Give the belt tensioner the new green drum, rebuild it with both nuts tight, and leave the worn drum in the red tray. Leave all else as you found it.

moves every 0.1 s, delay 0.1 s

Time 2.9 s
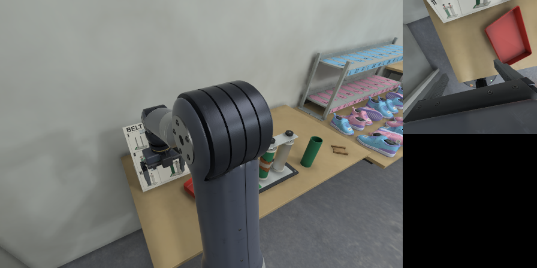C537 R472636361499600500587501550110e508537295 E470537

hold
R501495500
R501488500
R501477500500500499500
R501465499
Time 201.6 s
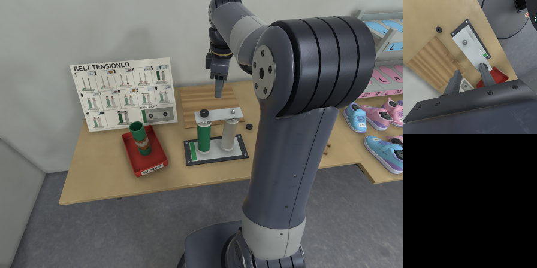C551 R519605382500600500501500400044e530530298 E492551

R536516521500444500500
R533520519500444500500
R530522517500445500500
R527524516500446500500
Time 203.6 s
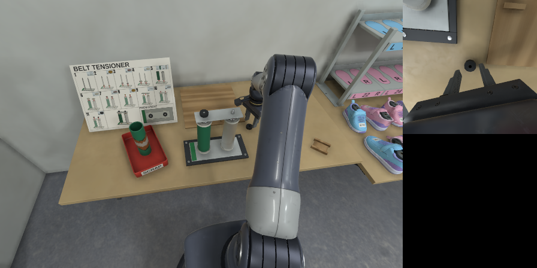C550 R558674411500600500445500583044e549563344 E492551

hold
hold
hold
hold
R500505500
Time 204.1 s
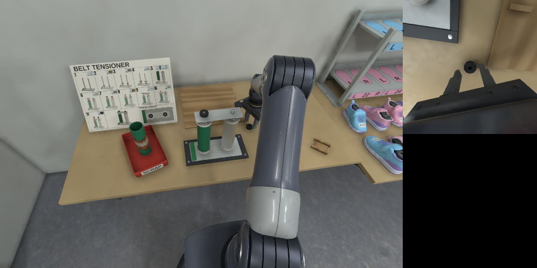C550 R559675411500600500443500582044e549563344 E492551

R500511500
R500513500
R500512500
R500507499
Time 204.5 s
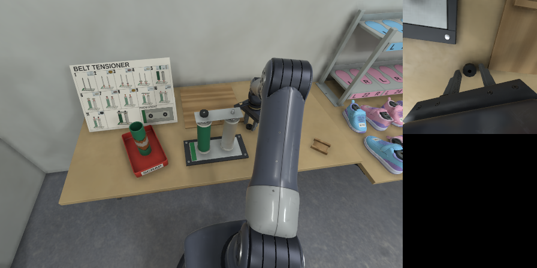C550 R558680411500600500443500582044e549566346 E492551

R500502499
hold
hold
R500499499500500500476
hold
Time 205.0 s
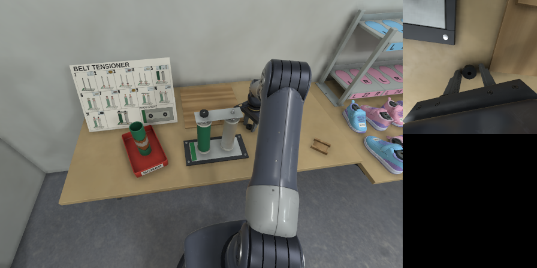C550 R558681411500600500443500582042e549567346 E492551

hold
hold
hold
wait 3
R500492499
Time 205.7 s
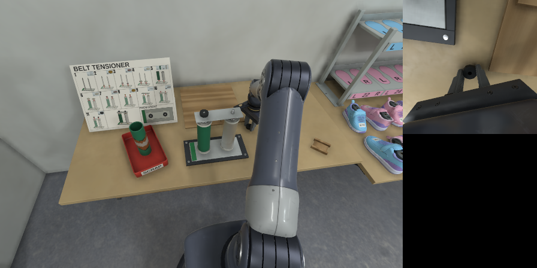C550 R558681411500600500443500582030e549567346 E492551

R500483499500499500500
R500468499500496500500
R499456498500491500500
R498448496500488500500
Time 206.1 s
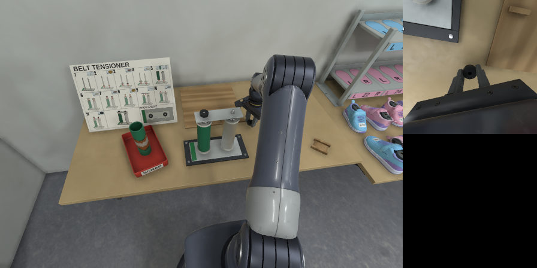C550 R558668411500600500438500578030e548560342 E492551

R497445495499486500500
R495445494499484500500
R493445492500482500500
R490444489500481500500
